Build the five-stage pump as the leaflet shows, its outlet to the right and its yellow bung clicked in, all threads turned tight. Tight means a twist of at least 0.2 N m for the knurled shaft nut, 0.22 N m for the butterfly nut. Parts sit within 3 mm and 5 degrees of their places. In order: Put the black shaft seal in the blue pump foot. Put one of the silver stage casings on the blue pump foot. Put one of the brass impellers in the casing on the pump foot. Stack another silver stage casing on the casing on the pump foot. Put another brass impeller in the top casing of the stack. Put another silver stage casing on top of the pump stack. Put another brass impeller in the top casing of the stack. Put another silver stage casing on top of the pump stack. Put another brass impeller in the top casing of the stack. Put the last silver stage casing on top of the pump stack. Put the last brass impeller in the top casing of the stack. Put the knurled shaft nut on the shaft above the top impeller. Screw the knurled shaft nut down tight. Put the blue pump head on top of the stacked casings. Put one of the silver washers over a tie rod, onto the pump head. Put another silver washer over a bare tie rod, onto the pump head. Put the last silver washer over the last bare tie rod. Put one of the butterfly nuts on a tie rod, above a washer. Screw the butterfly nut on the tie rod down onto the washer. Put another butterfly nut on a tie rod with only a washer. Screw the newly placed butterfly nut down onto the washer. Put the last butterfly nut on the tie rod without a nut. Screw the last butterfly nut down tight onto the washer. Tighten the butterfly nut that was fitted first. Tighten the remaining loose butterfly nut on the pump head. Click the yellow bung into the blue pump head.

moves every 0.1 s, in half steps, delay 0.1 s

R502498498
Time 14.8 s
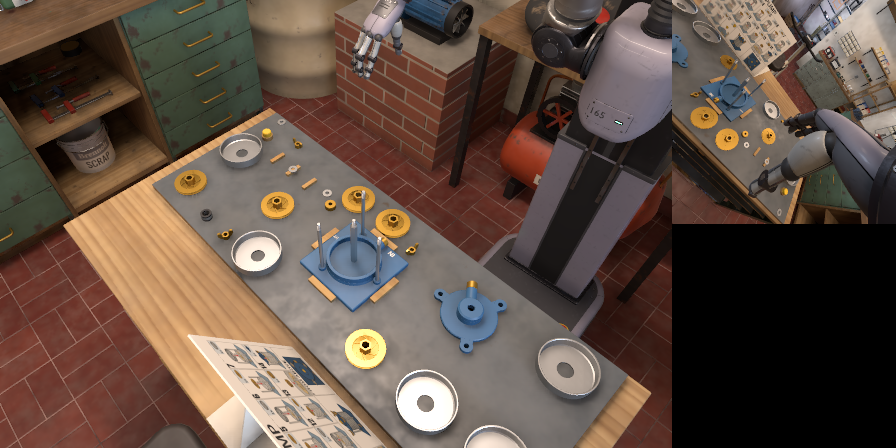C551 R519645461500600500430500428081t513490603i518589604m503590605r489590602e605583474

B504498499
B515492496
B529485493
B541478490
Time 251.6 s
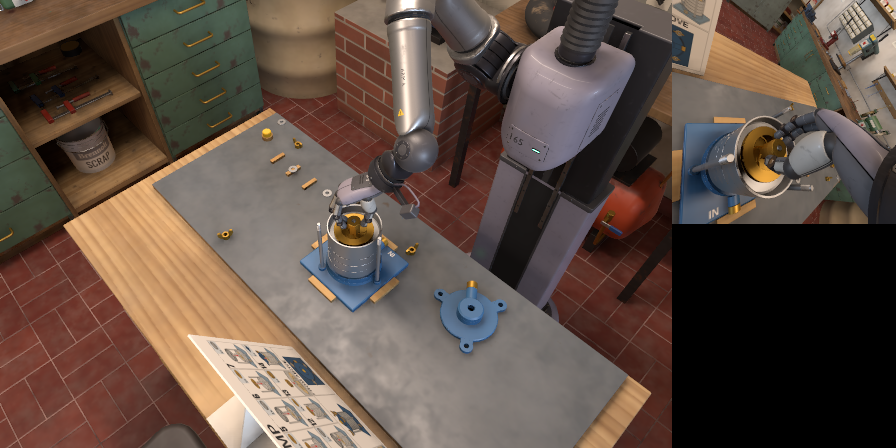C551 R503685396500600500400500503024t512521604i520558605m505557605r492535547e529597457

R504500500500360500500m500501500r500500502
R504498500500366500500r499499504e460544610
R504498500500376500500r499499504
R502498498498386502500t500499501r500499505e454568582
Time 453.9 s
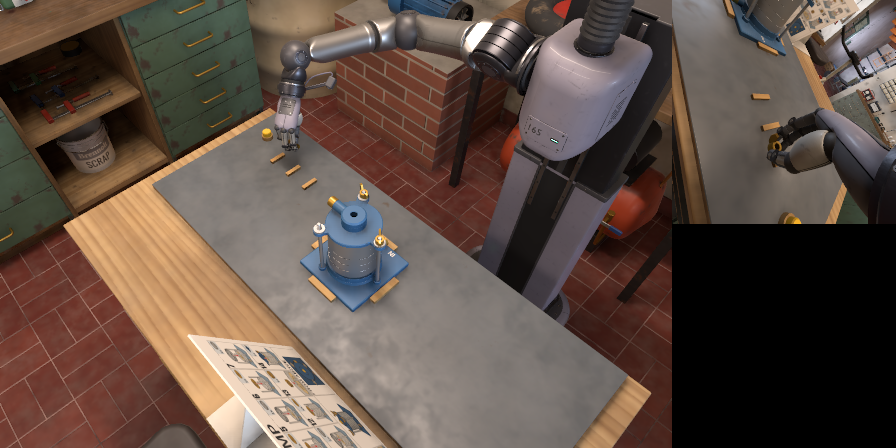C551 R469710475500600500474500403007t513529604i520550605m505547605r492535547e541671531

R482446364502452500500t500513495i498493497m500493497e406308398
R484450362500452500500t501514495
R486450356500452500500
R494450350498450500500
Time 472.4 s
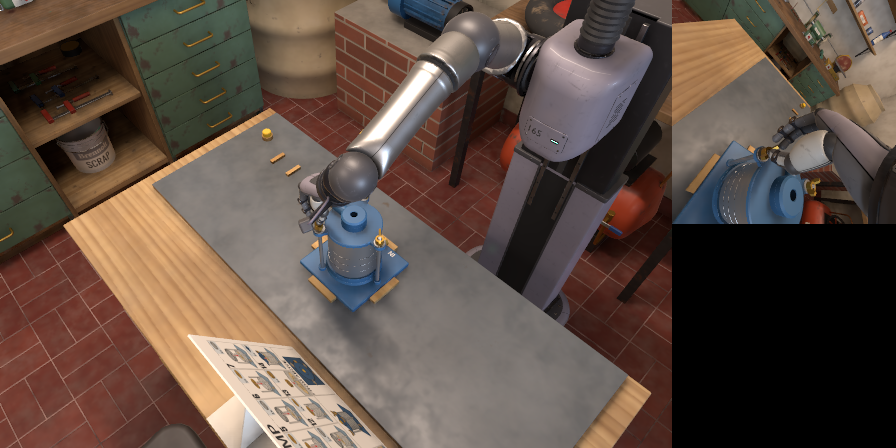C551 R487676393500600500438500578009t513530603i520551604m505551604r492534550e550615428

R506496500500350500500t500496501r500500505
R506498498500348500500i500501500m500501500r500500502
R506498498500346500500
R508500498500346500500
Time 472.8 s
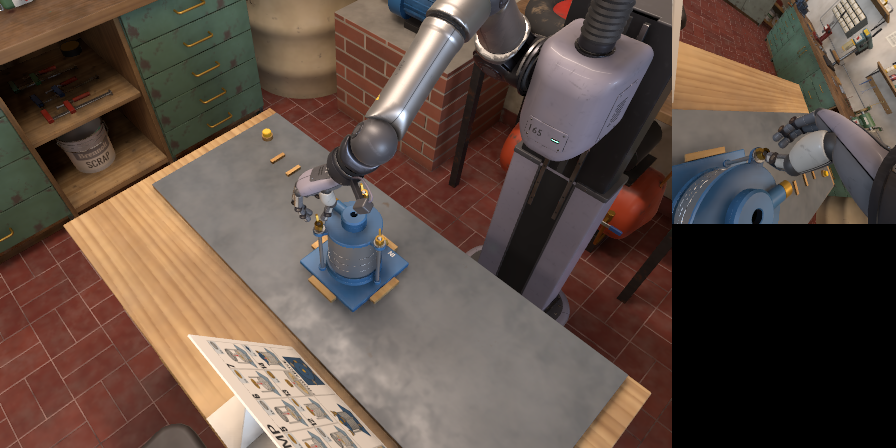C551 R487676393500600501400500509016t513525604i520553605m506553605r492534555e554599441

R508500498500346498500
R506500498498348498500
R502498498498354500500
R496496500496358500500
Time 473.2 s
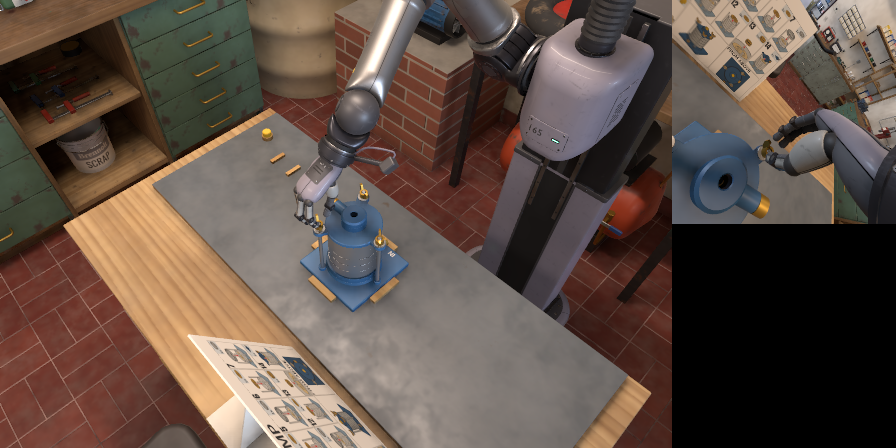C551 R489677392501600502434502425016t513525604i520554605m506554605r492534555e534602470

R492494504496360500500
R492494506498360500500
R492496508498356498500
R496498506498356498500
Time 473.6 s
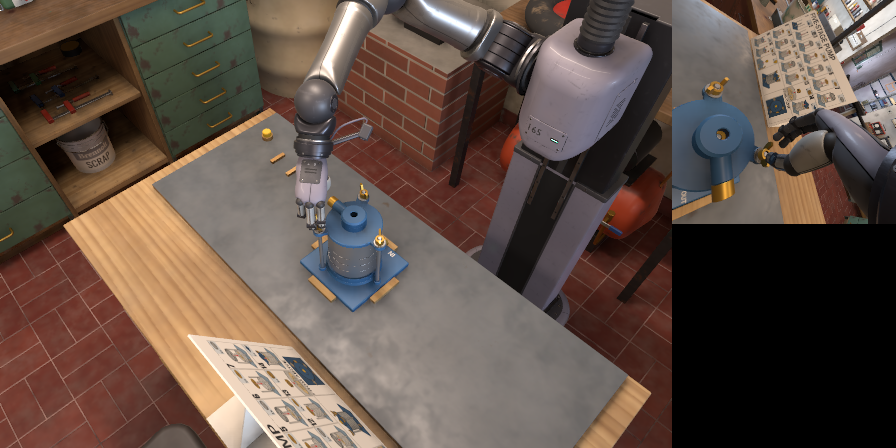C551 R488676392499600502494502400016t513525604i520554605m506554605r492534555e521619480

R502498502496388496500
hold
R506498500496470498500
R504498502
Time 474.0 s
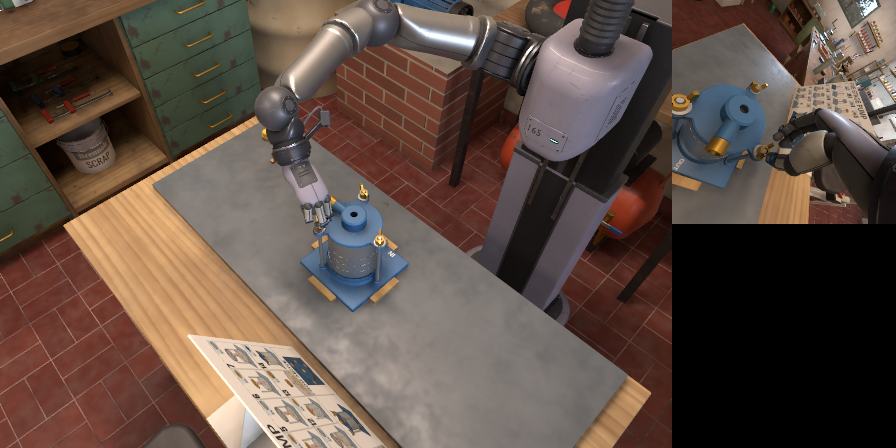C551 R487676393500600500550500413016t513525604i520554605m506554605r492534555e516631472

hold
hold
hold
hold
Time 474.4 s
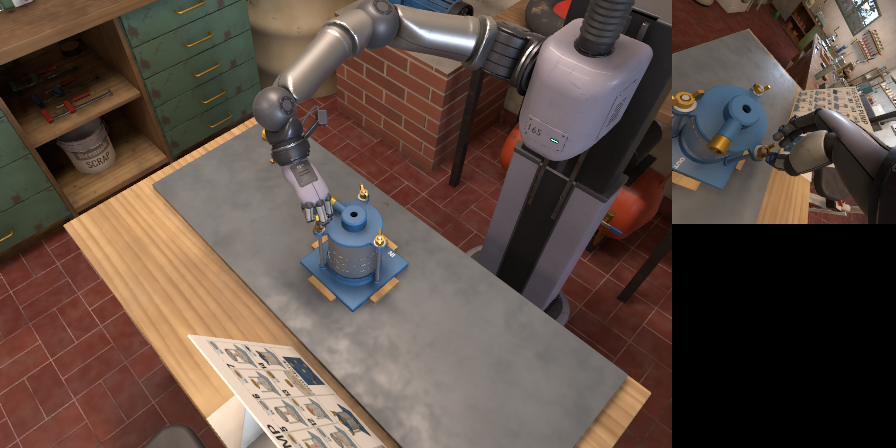C551 R487676393500600500551500414016t513525604i520554605m506554605r492534555e516631471

hold
R502498500502546502500
R502498500502592502500e510462568
R502498500500626502500
R506496500496636500500
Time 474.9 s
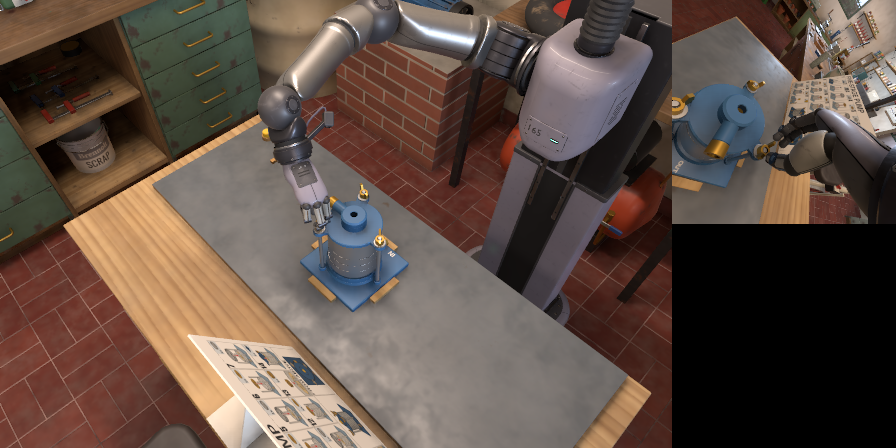C551 R487676393499600502526502403016t513525604i520554605m506554605r492534555e517626479

R508496498496636500500
R508498496496636500500
R504498498496640500500
R500494502496644502500
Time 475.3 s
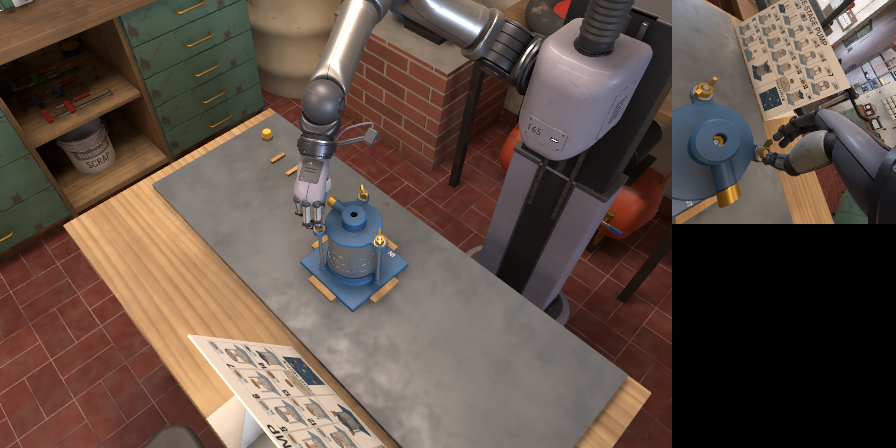C551 R488677392500600502463502407016t513525604i520554605m506554605r492534555e524613479

R496492506496650504500e652412340
R494490506498652506500e636458340
R496492502498654506500e604500350
R498496498498654504500
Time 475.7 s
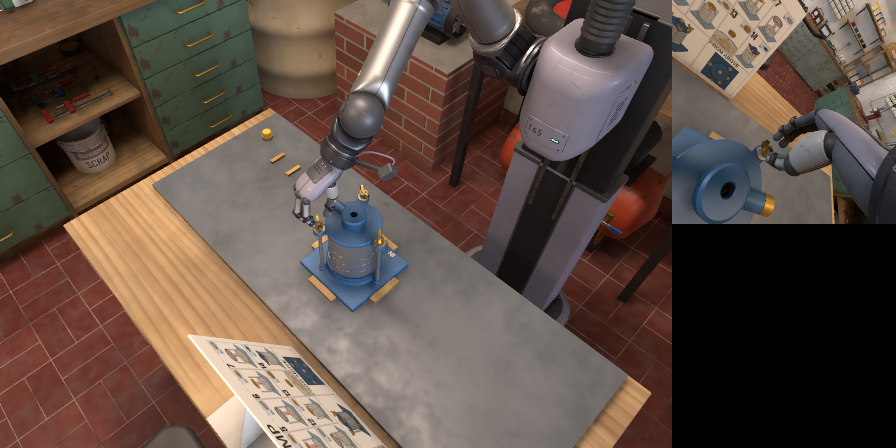C551 R488676393501600501408501461016t513525604i520554605m506554605r492534555e546596457

R504510496500624502500
R508528496500580502500
R508532496500562500500
R506524500500576500500
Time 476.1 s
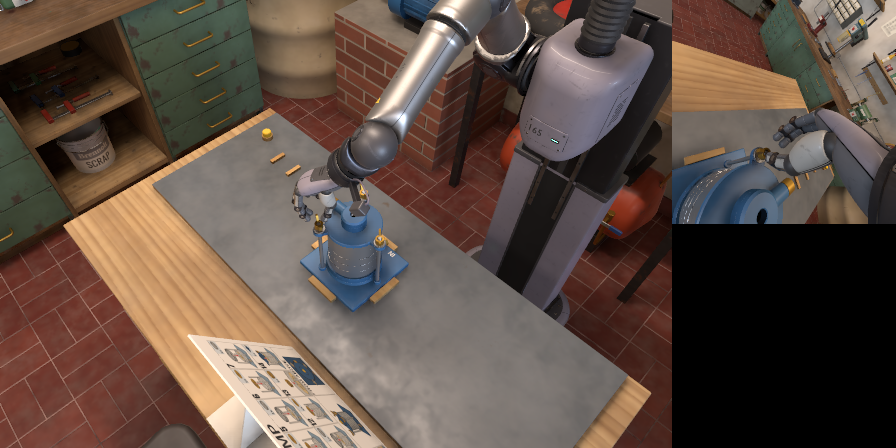C551 R487677393500600500405500530016t513525604i520554605m506554605r492534555e554601439

R504512500500600500500
R504504498500618500500
R506502496500620500500
R506502496500618500500
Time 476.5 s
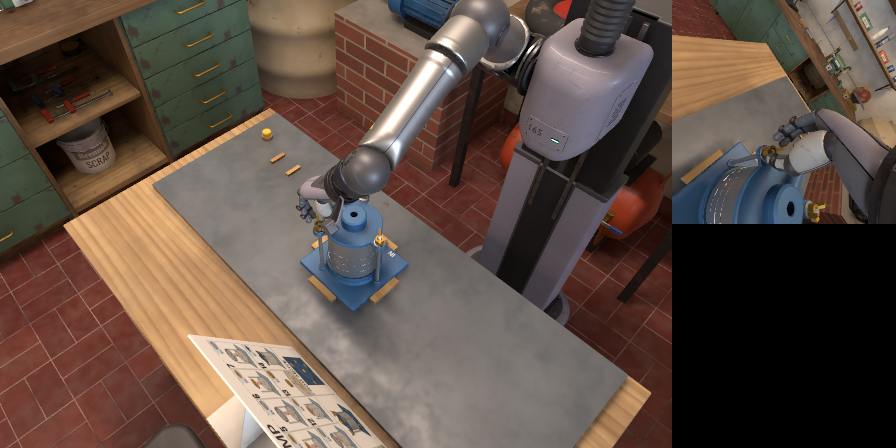C551 R487680393499600500429500570017t512524604i520554605m506555606r492534555e552611430

R506496498500602500500
R506480500500568500500m499497499
R506470500500522500500t502501500
R506470500500468500500t501501500e516452512
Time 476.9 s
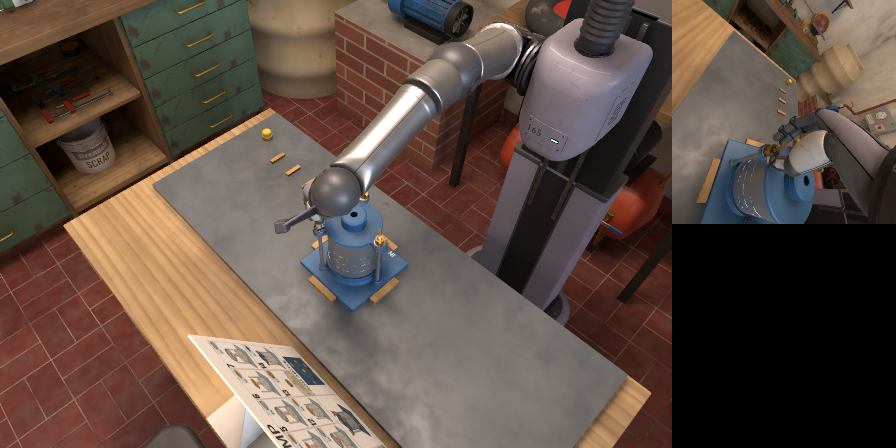C551 R487679393499600500481500598018t512524604i520554605m506556606r492534555e544628425

R506480502502428500500m500496498
R504490502502394500500m500497499
R502496502502372500500m501500500
R502498502502358498500m500501501
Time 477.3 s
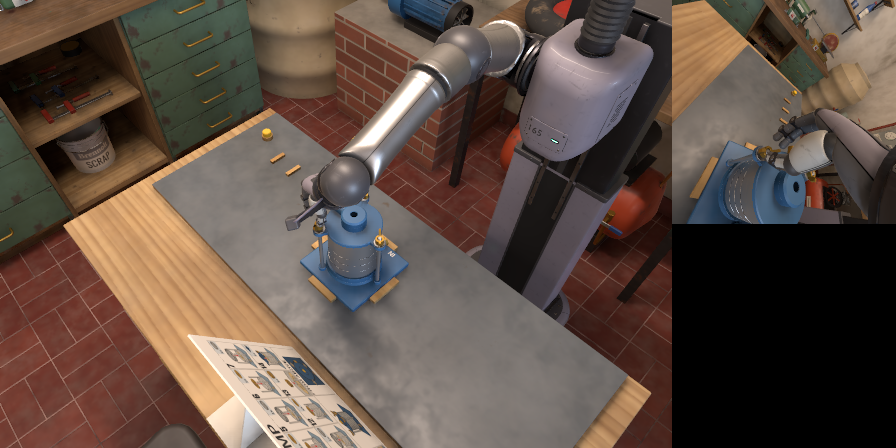C551 R487676393499600500446500584015t513525604i520554605m505552604r492534555e551613429

R506498500502352498500e532400582
R506498500500348500500
R508498500500348500500m500501500
R508498498498348500500
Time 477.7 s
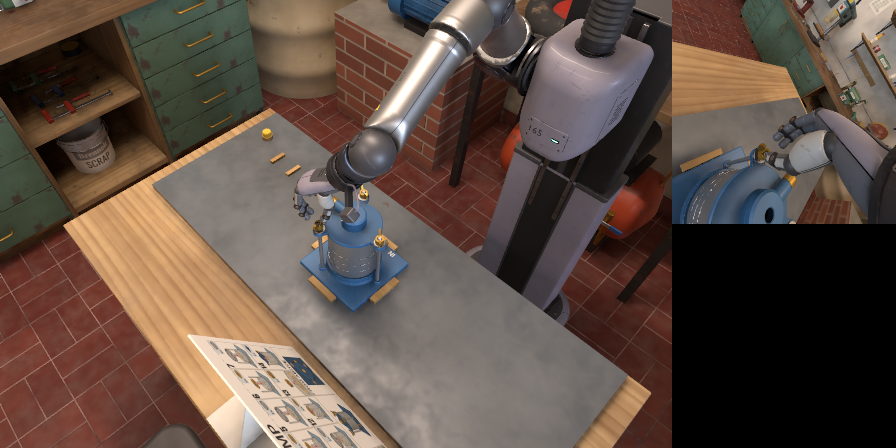C551 R487676393500600501402500520016t513525604i520554605m505553605r492534555e554599443

R508500498500348498500e406486650
R506500496498350498500e368528670
R504500498498354498500
R498498500498358500500
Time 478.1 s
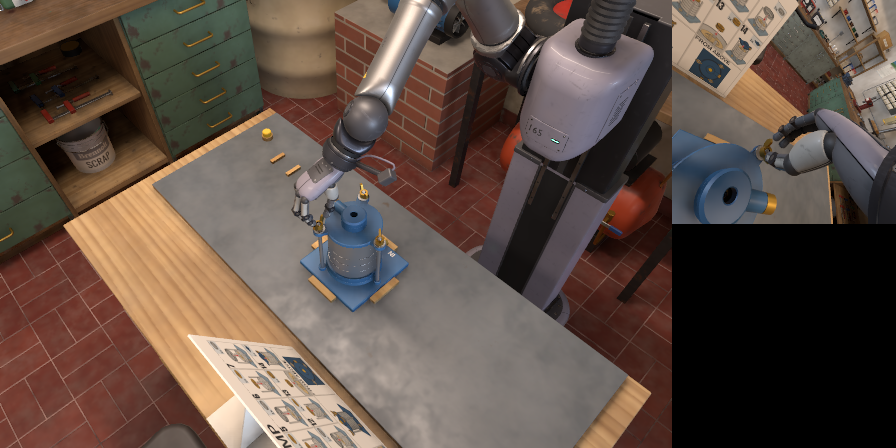C551 R488676393501600502413501450016t513525604i520554605m505554605r492534555e544597460

R494496502498362500500
R492494504498362500500
R492496506498358498500
R496498508496366498500
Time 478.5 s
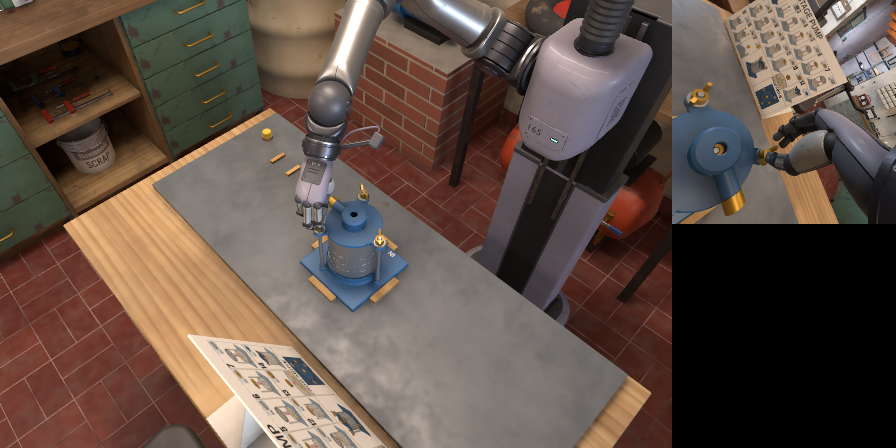C551 R488676392499600502472502404016t513525604i520554605m505554605r492534555e523615480

R498498506494404498500
R502498502494446498500
hold
hold
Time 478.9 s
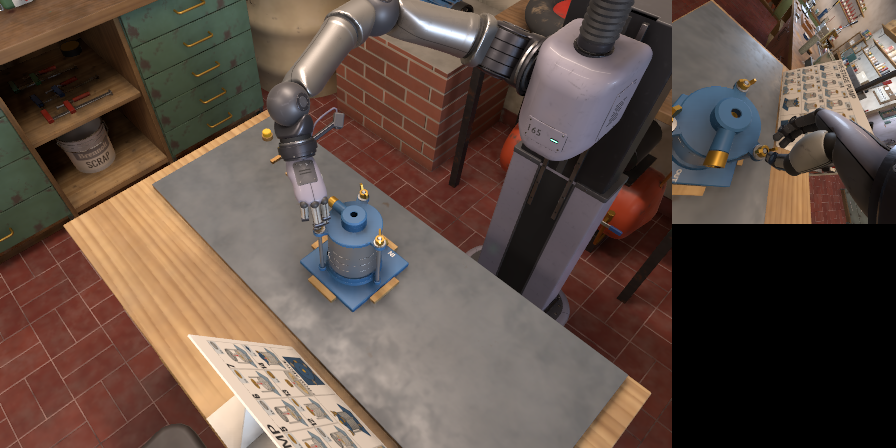C551 R487676393500600500530500405016t513525604i520554605m505554605r492534555e516628477

hold
R502500500
hold
R502504500
R502518500
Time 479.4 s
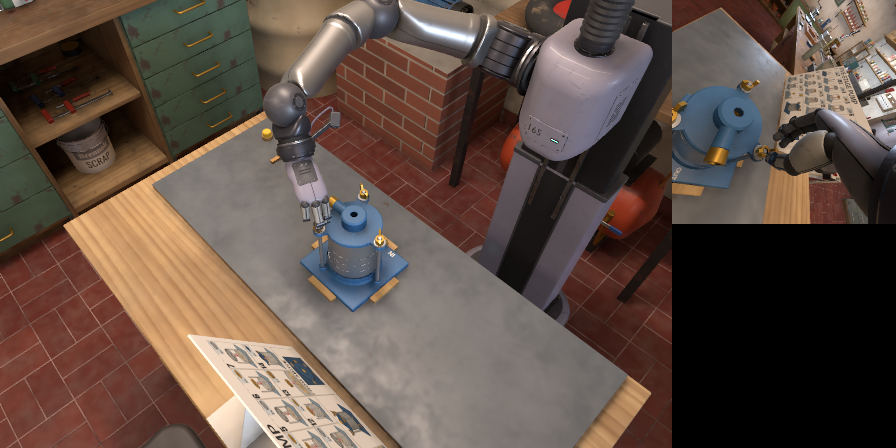C551 R487676393500600500533500405016t513525604i520554605m505554605r492534555e516629477

R502530500502514500500
R502526500502554502500
R502516500502598502500e522448542
R504504500500624502500e540412528
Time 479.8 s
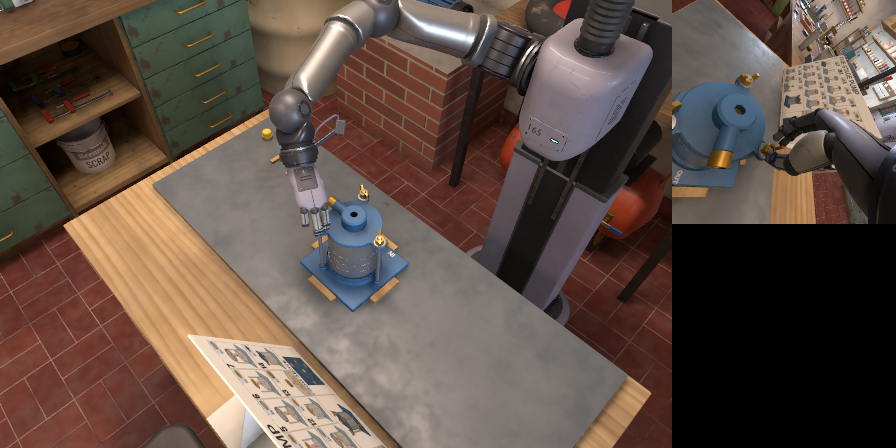C551 R487680393500600501519501402017t513525604i520554605m505556606r492534555e516629478

R506500500496632500500m500497499
R508498500496632500500m500496499
R506498502496632502500
R504496504498638502500m500495499
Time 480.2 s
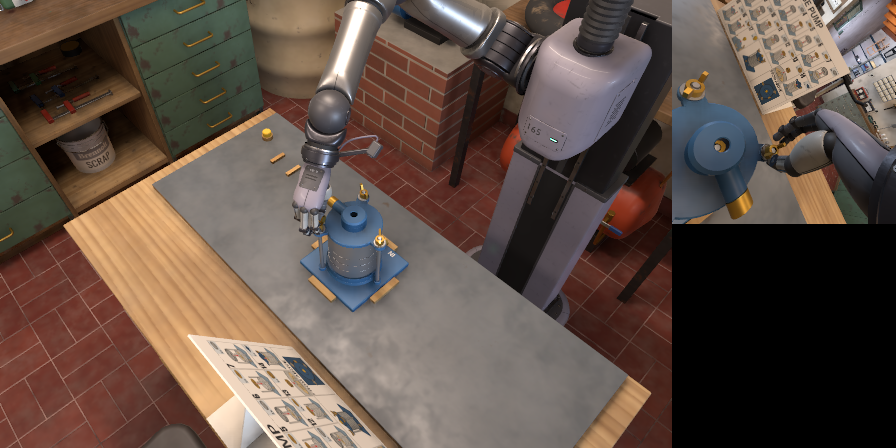C551 R487681392501600502451502413019t509524604i520554605m505556606r492534555e524613478

R502494504498644504500t505502500
R500488502498650506500m500493498
R500490502498654506500t506501500
R502490498498654506500m499492497e574538370
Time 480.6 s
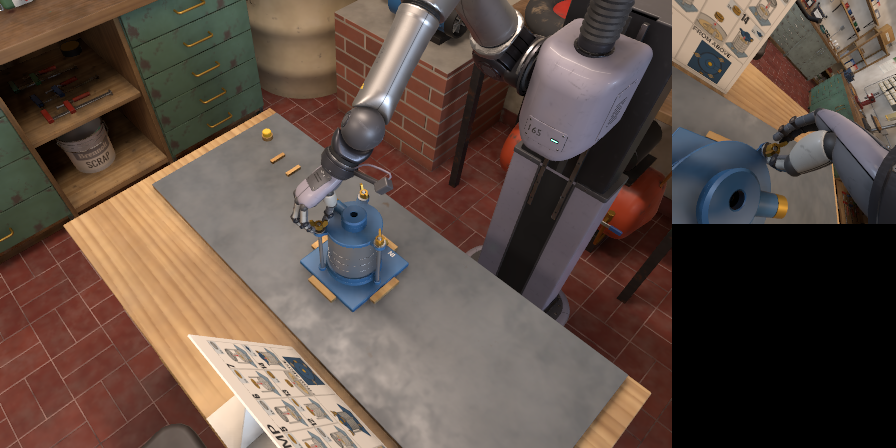C551 R487681393502600501404502471018t511524605i520554605m506557607r492534555e546597453

R504492496500654506500t504502500m499492497e536562390
R508494494500654504500
R508496492500654502500t504505499
R508496490500646502500t504506499
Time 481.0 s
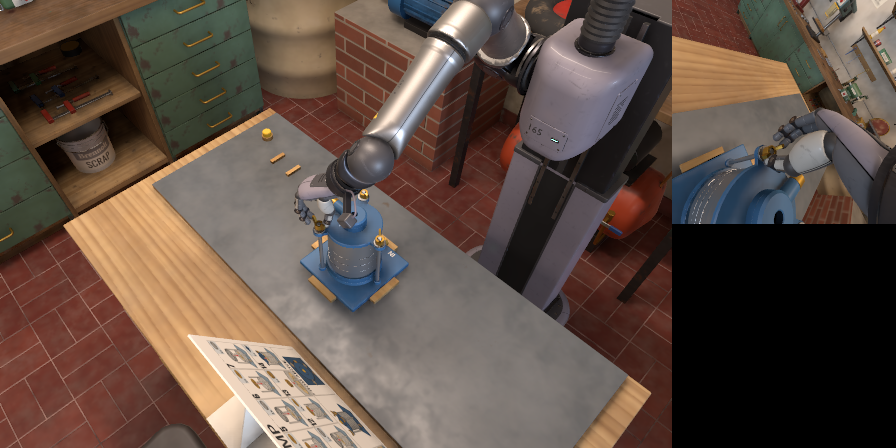C551 R487681394500600500421500561019t512522605i520554605m505553605r492534555e554608432

R508496490500634502500
R506496490500618502500t505507499m500494497
R504484492500584500500m501493497
R502470492500546500500
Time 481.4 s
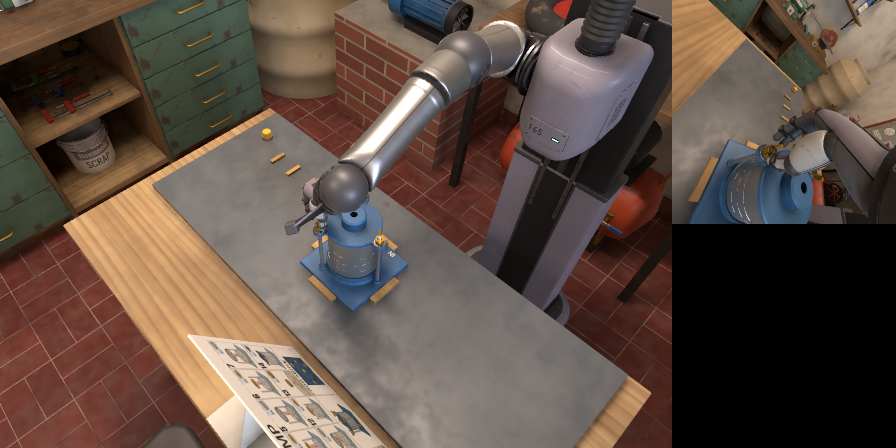C551 R487680394499600500470500595018t511524605i520554605m505557606r492534555e547622425

R502466494500490500500t506505499m501490496
R502474496500444500500
R504490498500408498500t503502499m499493497e558392526
R506494500500380500500t497497500m499503501e564380542
